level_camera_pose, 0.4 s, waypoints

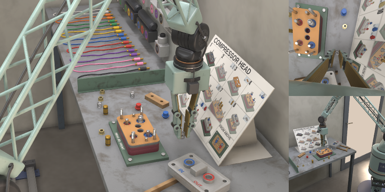R 148 865 1270, 0 100 0, 96 0 29, 18. Base. Camera 930, 1 50 86, 100 -3 0
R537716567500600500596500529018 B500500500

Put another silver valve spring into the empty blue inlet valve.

R519697566500600500596500529016
